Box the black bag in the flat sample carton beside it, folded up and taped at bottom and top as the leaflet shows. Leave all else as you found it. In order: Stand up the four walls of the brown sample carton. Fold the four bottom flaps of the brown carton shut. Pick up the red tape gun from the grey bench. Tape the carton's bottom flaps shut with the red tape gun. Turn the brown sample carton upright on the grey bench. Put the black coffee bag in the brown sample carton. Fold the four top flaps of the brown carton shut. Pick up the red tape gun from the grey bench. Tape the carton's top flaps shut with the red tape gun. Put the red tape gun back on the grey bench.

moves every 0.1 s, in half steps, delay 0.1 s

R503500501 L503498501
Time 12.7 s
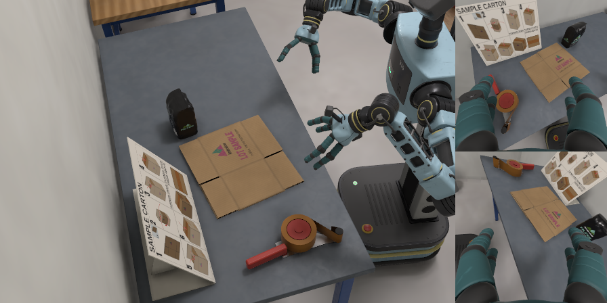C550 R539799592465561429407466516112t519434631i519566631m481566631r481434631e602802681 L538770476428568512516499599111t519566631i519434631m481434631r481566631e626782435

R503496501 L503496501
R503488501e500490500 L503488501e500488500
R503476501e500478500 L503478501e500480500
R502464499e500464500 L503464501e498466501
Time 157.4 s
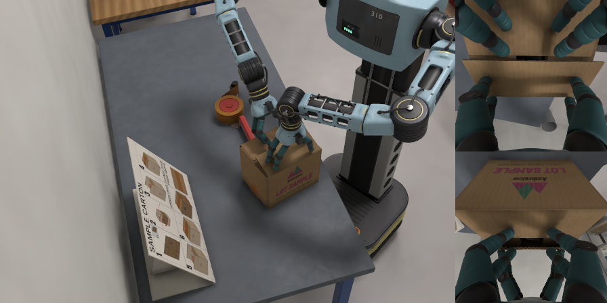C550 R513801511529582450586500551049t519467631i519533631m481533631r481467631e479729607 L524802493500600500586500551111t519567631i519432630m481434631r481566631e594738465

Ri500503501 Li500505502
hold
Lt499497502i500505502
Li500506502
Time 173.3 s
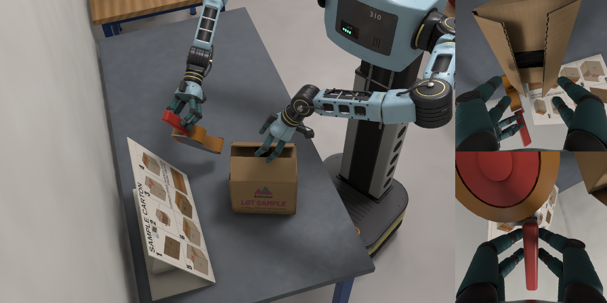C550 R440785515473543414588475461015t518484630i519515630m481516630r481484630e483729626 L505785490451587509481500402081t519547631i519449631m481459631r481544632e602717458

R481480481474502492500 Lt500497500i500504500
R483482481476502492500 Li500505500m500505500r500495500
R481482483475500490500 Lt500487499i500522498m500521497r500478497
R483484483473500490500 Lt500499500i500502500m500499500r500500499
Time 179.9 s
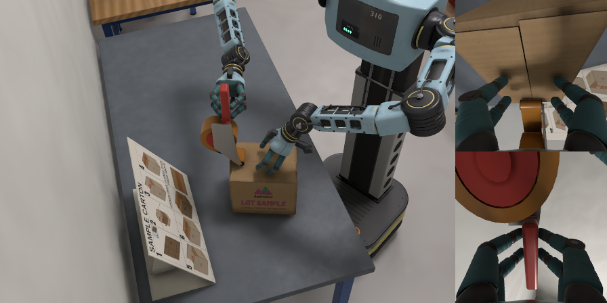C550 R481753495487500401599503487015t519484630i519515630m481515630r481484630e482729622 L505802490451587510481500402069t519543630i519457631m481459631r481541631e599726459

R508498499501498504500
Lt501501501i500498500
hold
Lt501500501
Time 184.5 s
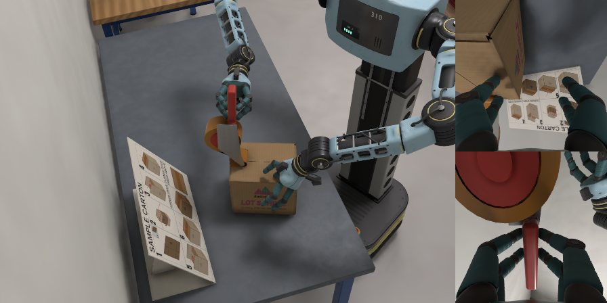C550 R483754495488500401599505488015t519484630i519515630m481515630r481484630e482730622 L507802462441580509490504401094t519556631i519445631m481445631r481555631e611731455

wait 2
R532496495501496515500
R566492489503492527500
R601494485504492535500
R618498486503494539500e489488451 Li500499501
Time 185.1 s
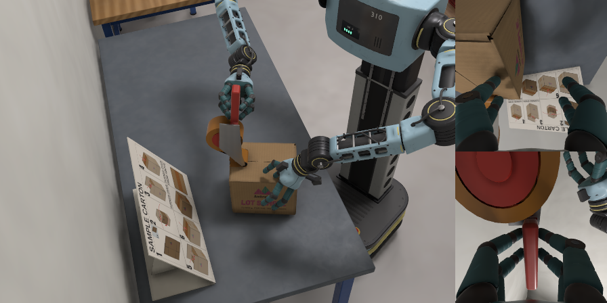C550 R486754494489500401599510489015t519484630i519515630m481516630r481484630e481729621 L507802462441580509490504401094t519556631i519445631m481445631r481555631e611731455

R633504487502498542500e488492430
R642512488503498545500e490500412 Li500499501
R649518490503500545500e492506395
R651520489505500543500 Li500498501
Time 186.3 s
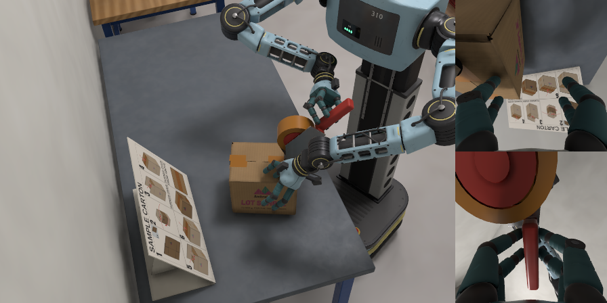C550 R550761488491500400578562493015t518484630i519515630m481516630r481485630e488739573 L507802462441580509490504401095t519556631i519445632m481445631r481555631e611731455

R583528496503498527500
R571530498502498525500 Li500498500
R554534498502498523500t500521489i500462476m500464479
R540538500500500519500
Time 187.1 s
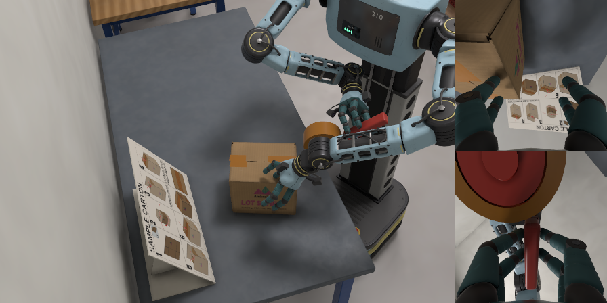C550 R569772486491500400561579495015t519485630i519517630m481516630r481485630e503748557 L507802462441580509490504401095t519556631i519444631m481445631r481555631e611731455

R496508501503500537500 Li500499500
R496504501504500535500
R496500501503500527500
Rt499519491i500461475m500466479r500538475
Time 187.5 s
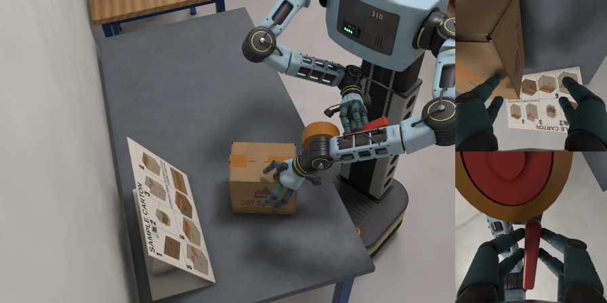C550 R569774487492500400547588496015t519487629i519518631m481515630r481483630e504745555 L507802462441580509491504401095t519556631i519444631m481445631r481555631e611731455

hold
Ri500459473
Ri500460475 Li500500501
hold
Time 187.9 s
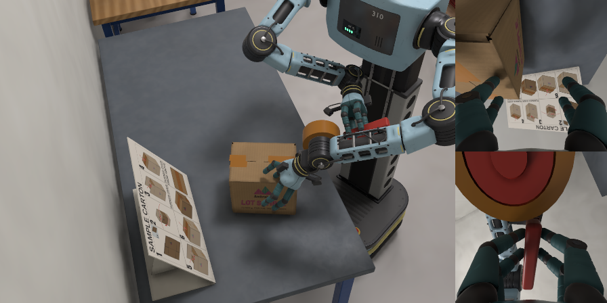C550 R569774487492500400542591497015t519487629i519518631m481515630r481483630e504744555 L507802462441580509491504401095t519556631i519444631m481445631r481555631e611731455

R492502503
R492510503499500509500
R492520503500500511500
R492532501500502513500
R490542501 Li500500501
R485550501t500522488i500461476m500465477r500537477
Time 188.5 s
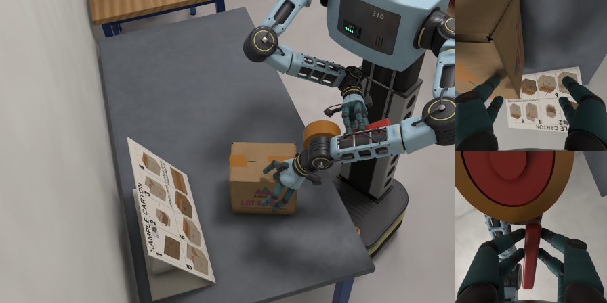C550 R570776487493499400539592497015t519486629i519518631m481515630r481483630e505746554 L507802462441580509491504400095t519556631i519445631m481445631r481555631e610731455

R479556501
R477558500
R476550498501502497500 Li500503501
R461516499501502485500 Li500505502
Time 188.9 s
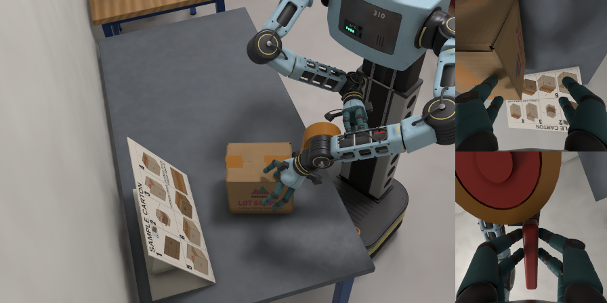C550 R571782487492499400537593496015t518483630i519515630m481515630r481484630e507749554 L507802462441580508491504400099t519556631i519440630m481445631r481555631e610731455

R442476499501502468500e455476529 Li500507502
R422446502498500454500e433456543 Li500508502
R410434502498500446500 Li500510503
R404438504497502444500 Li500511503
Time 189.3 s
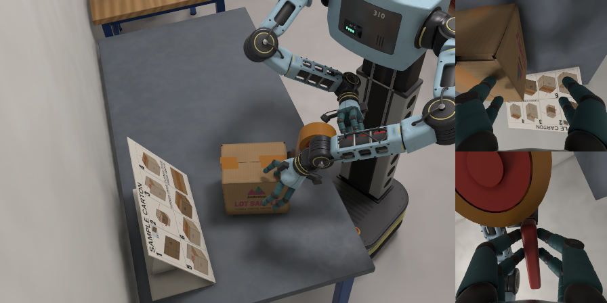C550 R566780487493499400546589496015t517482630i519514630m481517630r481485630e503747557 L508803462441580508491504400101t519556631i519439630m481445631r481555631e610731455

R406448504498502446500 Li500512503
R426476501499502460500 Li500513503
R452506496501502478500 Li500513502
R475530494502502493500 Li500514502
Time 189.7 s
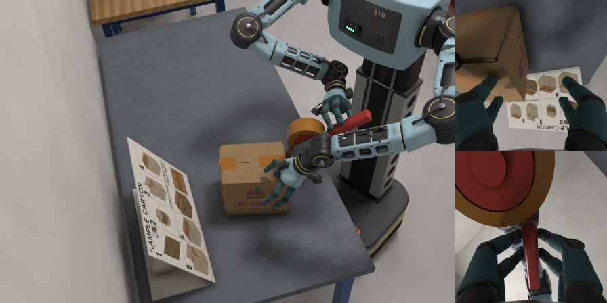C550 R556769489493499400567574495015t517483630i519514630m481516630r481485630e492740566 L508802463440580508491503400099t519556631i519440631m481445631r481555631e610731455

R487542492503504503500
R485540493 Li500514502
hold
Li500515503
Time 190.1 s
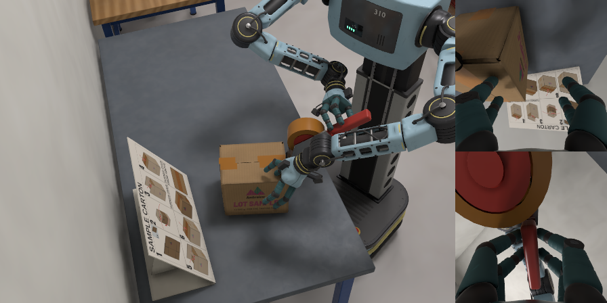C550 R557770489493498400567574494015t517482630i519513630m481517630r481485630e493742566 L508802463440580508491503400097t519556631i519442630m481445631r481555631e610731455

R470526494
Li500515503
hold
hold
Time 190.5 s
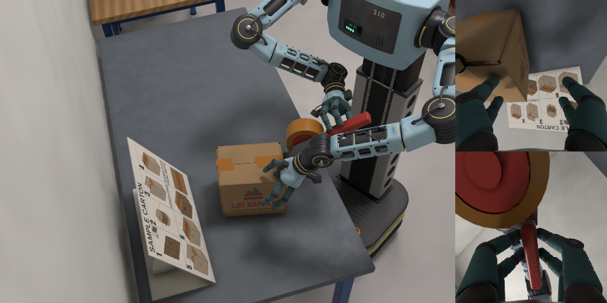C550 R557771489493498400566575494015t517482630i519513630m481517631r481485630e493742566 L507802463441580508491504400096t519556631i519443631m481445631r481555631e610731455

hold
Li500515503
hold
R463508496502502487500
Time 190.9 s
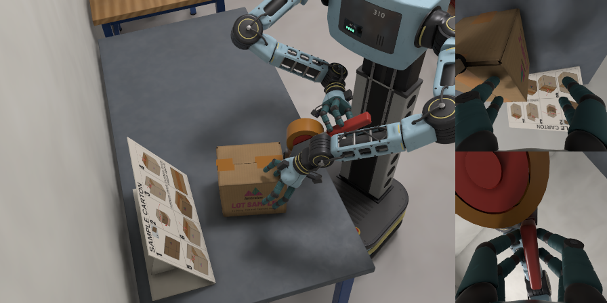C550 R557771489493498400566575494015t517482630i519513630m481517631r481485630e493742565 L508802463440580508491504400096t519556631i519444631m481445631r481555631e610731455

R437488497501502474500
R427480498501502468500e460472550
R435488497e468476541
R453504498e483488525
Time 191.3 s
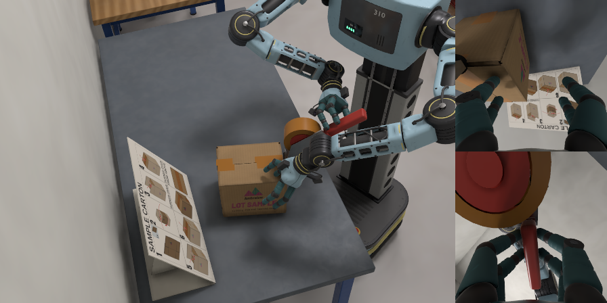C550 R553768489493498400571570494015t517482630i519513630m481517630r481485630e490740569 L508802463440580508491504400095t519556631i519444631m481445631r481555631e610731455

hold
hold
hold
hold
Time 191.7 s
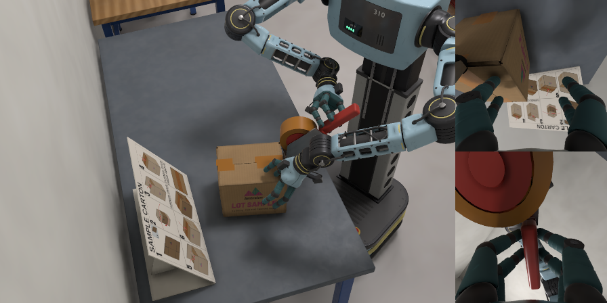C550 R550766489493498400575566493015t517482630i519514630m481517630r481485630e488738572 L508802463440580508491504400095t519556631i519444631m481445631r481555631e610731455

R495536493505502509500
R512548492506502517500
R512548492506502517500 Li500514502
hold
R487528494504504505500
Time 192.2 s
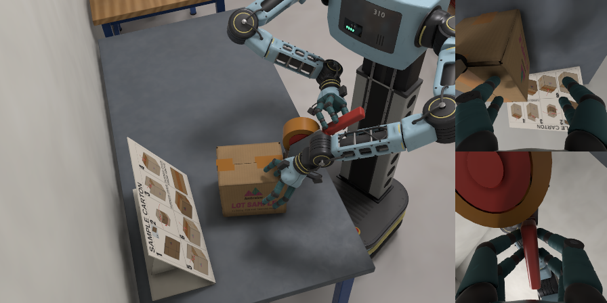C550 R554769489493498400570572494015t517482630i519513630m481517630r481485630e492741568 L508802463441580508491504400095t519556631i519444631m481445631r481555631e610731455

hold
Li500515502
R476520493503502497500
hold
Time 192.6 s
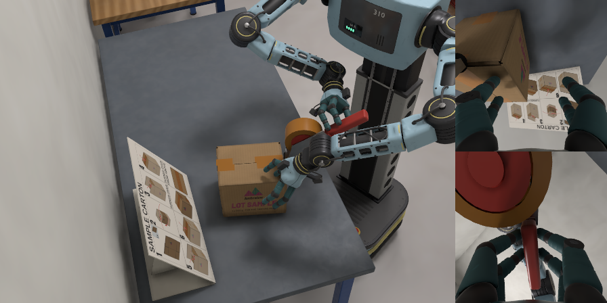C550 R555770489493498400568573494015t517482630i519514630m481517630r481485630e492741567 L508802463441580508491504400095t519556631i519444631m481445631r481555631e610731455

hold
R489532493503502503500
R500544494505502509500
R500544494506502511500
hold
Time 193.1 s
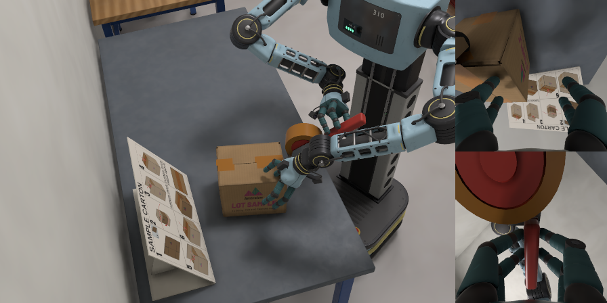C550 R555775488492500400565575495015t519485629i519516631m481516630r481485630e494743566 L507803463441581509490504401097t519556631i519442630m481445631r481555631e611731455

hold
Li500519503
Li500520503
hold
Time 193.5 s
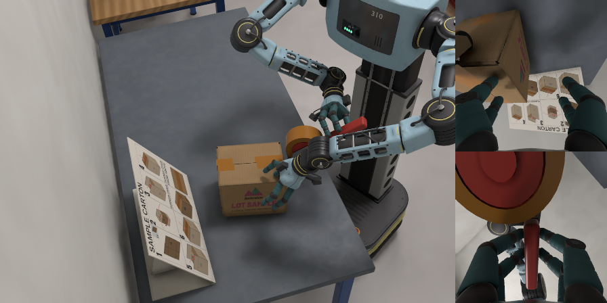C550 R556776488492500400564576495015t519485629i519516631m481516630r481485630e494744565 L507803463442581510490504401097t519556631i519442630m481445631r481555631e610731455

Li500519504
Li500519504
R497502499499502503500 Li500520504
hold
Li500521504
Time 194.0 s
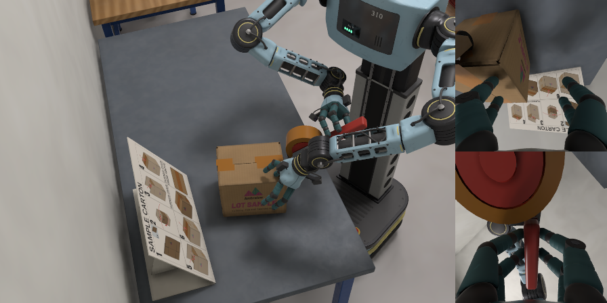C550 R555776488492500400564576495015t519485629i519516631m481516630r481485630e495744565 L507802463442581510490505401097t519556631i519443630m481445631r481555631e611731455

hold
Li500521503
Rt500522489
Li500522503
hold
R499498504501494502500
R502496516500486500500 Li500522503
R505492526501480497500e477470519
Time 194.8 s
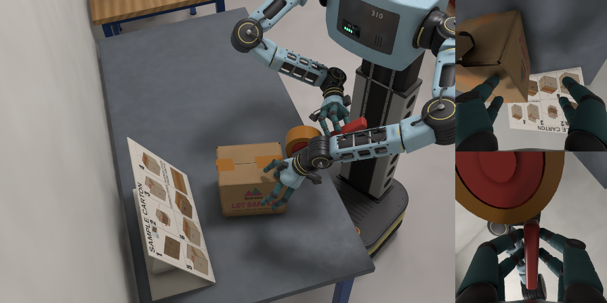C550 R555776488492500400564576495015t519485629i519516631m481516630r481485630e495744565 L507802463442581510490505401096t519556631i519443631m481445631r481555631e611731455

R505490532501476496500e473466525 Li500523503
R503474527501478491500e471460527 L499510496t500512499i500509506m500487499r500513499
R493446517501484485500e469452532 L499488496t500517496i500501504m500482496r500518496
R479420505501492478500e465444540 L499472492i500498502
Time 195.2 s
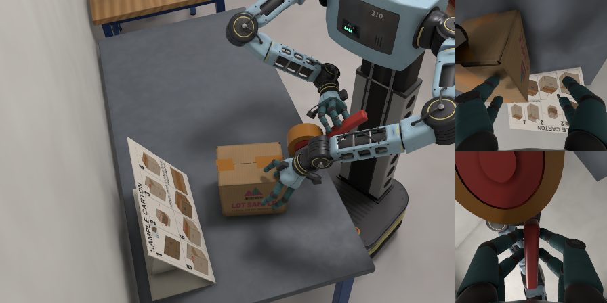C550 R557774492503500400567574502015t519485629i519516631m481516630r481485630e491740569 L507802463442581510490505401100t519559631i519443632m481442631r481558631e611731455

R458402502501498472500e460432555 L499460485t500507497i500495500
R443398501500500470500e456428573 L501456485i500490496
R429404502500500470500i501463475m501463477r501536477e457428589 L504462488i500488494
R417414500500500470500e463438600 L504476492i500490495
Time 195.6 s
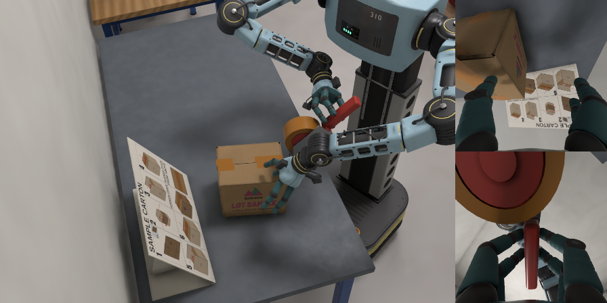C550 R551762492506501400577564505015t518485629i519516631m481516630r481485630e485730576 L507798460442581507490501401111t519573627i519438633m481428628r481573627e612727454

R405422496500500470500e471446610 Li500493497
R416438496500500475500e479460597 Li500496498
R442460499i501463475m501463477r501536477e490476563
R473478501i501463475m501463477r501536477
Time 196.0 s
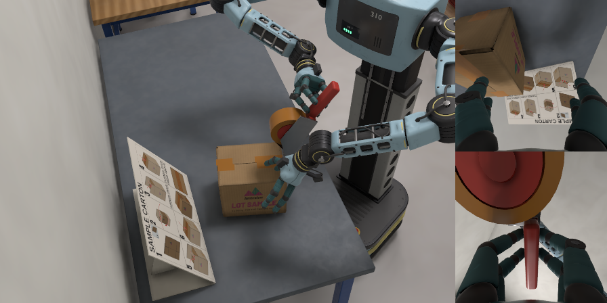C550 R538750492507501400586550506015t518485629i519516631m481516630r481485630e480721592 L507795459442581506490500401111t519573627i519427628m481427627r481573627e612727454

Ri501463475m501463477r501536477
Ri501463475m501463477r501536477
Rt499522489i501463475m501463477r501536477
Ri501463475m501463477r501536477
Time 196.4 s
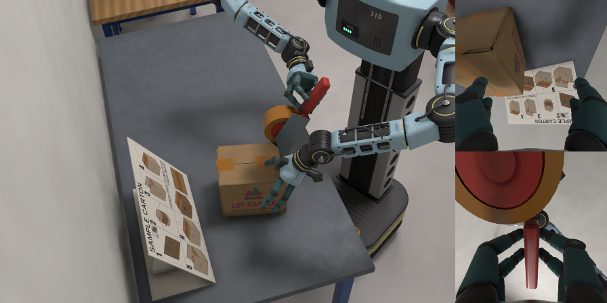C550 R534747491507500400588547506015t518485629i519516630m481516630r481485630e479720596 L507795459442581506490500401111t519573627i519427627m481427627r481573627e612726454

Ri501463475m501463476r501536477
Ri501462475m501463476r501536477
R504498505i501462475m501463477r501535477 L501498504
Ri501463475m501463476r501535477
R504498505i501463475m502463476r502536477
Ri501463475m502463476r502536477 L501500504
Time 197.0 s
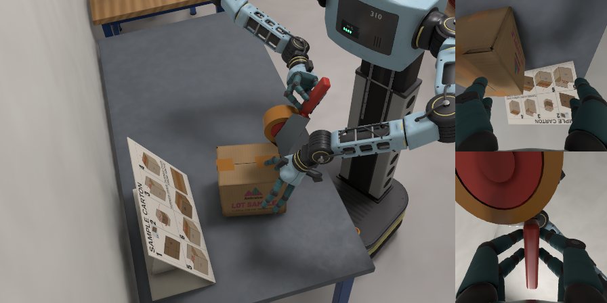C550 R534747492506500400588547506015t518485629i519516630m481516630r481485630e479720596 L507795459442581506490500401111t519573627i519427627m481427627r481573627e612726454

Ri501462475m502463477r502535478
Ri501462475m502463477r502535477
Ri501462475m502463477r502536477
R505498502i501462475m502463477r502536477 Lt500494503i500507504m500506503r500495503
R522508509500500506500t500522490i502462475m502463477r502535477 L498500507500496500500t500487504i500514504m500513504r500488504
R544518516498500513500i502462475m502463477r502535478 L493500511500492500500i500514503m500513503r500488503
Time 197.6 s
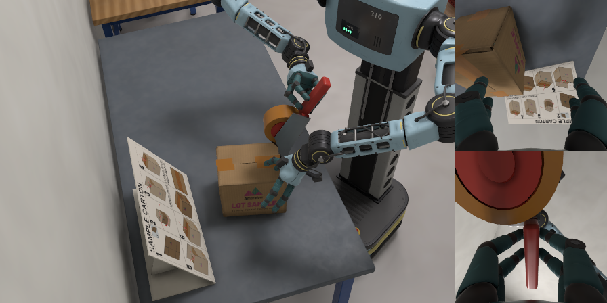C550 R534747492506500400588547506015t518485629i519516630m481516630r481485630e479720596 L507795459442581506490500401111t519570629i519430629m481430629r481571628e612726454

R561532523498500520500i501462474m502463476r502535477 L488502515500488500500t500492501i500511501m500510501r500489502
R568542525498500524500i501462473m502463476r502536477e513530436 L486502515500486500500t500495500i500505500m500506500
R569550520499500526500i501462473m502463476r502536477e519534428 L484504516500484500500t500495500i500504500m500504500r500495500
R567556515499500526500i502462475m502463477r502536477e523542426 L484504516500484500500t500493501i500510502m500510502r500490502
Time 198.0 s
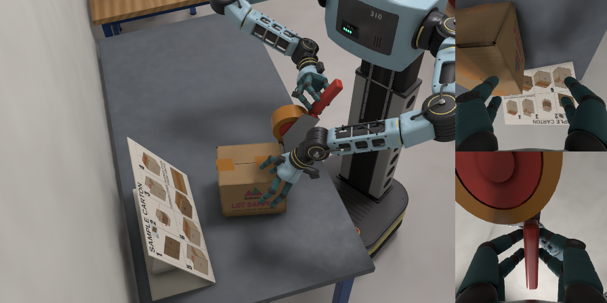C550 R543752495506500400583555505015t518485630i519516630m481516630r481485630e480723590 L505796461441581503496500400099t519558631i519443631m481442631r481559631e610726455

R563558510499500526500i502463475m502463477r502536477e527544427 L484504516500484500500t500498500i500501500m500502500r500498500
R560562506499500528500i502463475m502463477r502536477e532548429 L485504518498486501500
R560574506499500532500i502463475m502463477r502536477e538554429 L490508514i500497499r500502499
R558588507497500539500i502463475m502463477r502536477e545560431 L495514510500494500500t500501500
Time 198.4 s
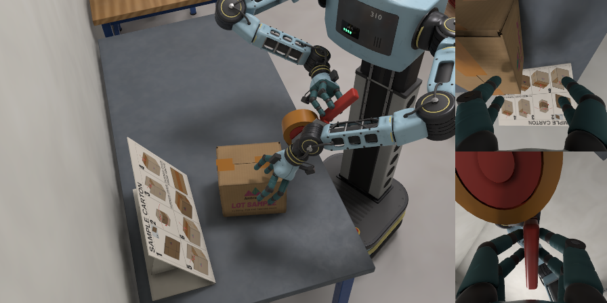C550 R553763496506500400574568504015t518485630i519516630m481516630r481485630e485732575 L502797463441581497505500400093t519555631i519445631m481445631r481555631e606726456

R544586505496500537500i502463475m502463477r502536477 L499520504m500499500
R525570504498500535500i502463475m502463477r502536477e527546474 L501524502
R505546502499500534500i502463475m502463477r502536477e509532501 L501534502
R495526504498500537500i502462475m502463477r502536477e494522519 L501540504
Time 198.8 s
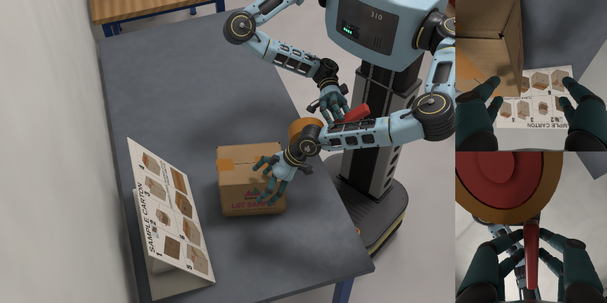C550 R558774496506500400562579503015t518485630i519516630m481516630r481485630e490739569 L502800463442581497506500400095t519556631i519445631m481444631r481555631e605727457

R491510503499500539500i502462475m502463477r502536477e492516524 L501534504
R493504505497500539500i502462475m502463477r502536477e493508517
R494502500498500530500i502461474m502464477r502536477 L503526503
R491502499499500522500t500520490i502460474m502464477r502536477
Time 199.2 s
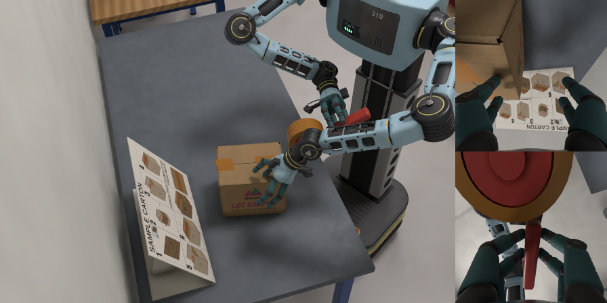C550 R558777497506500400547588503015t518487629i519518631m481515630r481484630e490743572 L502802463441580498507503400094t519556631i519445631m481444631r481555631e605729457

R491500499t500519491i502460474m502465478r502537477 Li500499501
Ri502459474m502465478r502537477
Rt499518491i502459474m502466478r502537477 L501522504
Ri502459474m502466478r502538477 Li500498501
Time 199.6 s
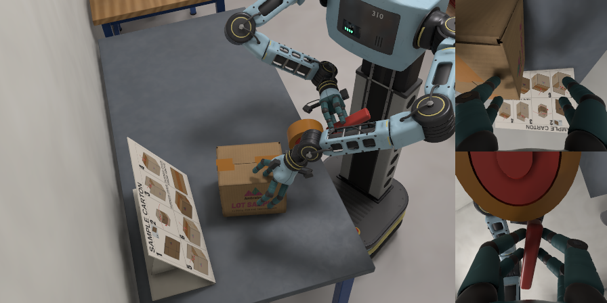C550 R558777496507501400543590503015t519488629i519519631m481514630r481483630e489743572 L502802463441580499507504400094t519556631i519445631m481444631r481555631e605730457

R492500501i502459474m502466478r502538477
R492512501499502509500i502459474m502466478r502538477
R492526501498502511500i502459474m502466478r502538477e504520505
R492538501i502459473m502466478r502538476e505536515
R492544501i502459473m502466478r502538476e507546525 Li500498501
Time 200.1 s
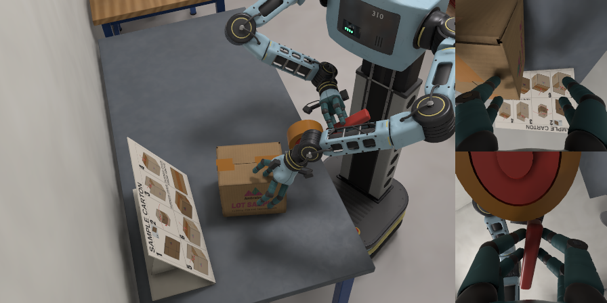C550 R558779496506500400543590503015t519488629i519519631m481514630r481483630e490744573 L502802463441580500507505400094t519556631i519445631m481444631r481555631e605730457

R492546503i502459473m502466478r502538476e507548531
R490542501i502459473m502466478r502538476e506538528
R473510501501500496500i502459473m502466478r502538476e492510531
R453472500502500480500i502459473m502466478r502538476e473476537
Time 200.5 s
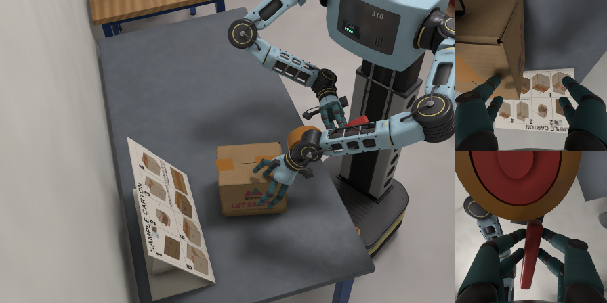C550 R558785496506500400542591503015t519488629i519519631m481514630r481483630e491752577 L502802463441580500507505400094t519556631i519445631m481444631r481555631e605729457

R435438497503502467500i502458473m502466478r502538476e458452549 Li500497500
R425424497502502459500i502458473m502466478r502538476e455440558
R420426496502502457500i502458472m502466478r502538476
R420434496502502457500i502458472m503467478r502538476
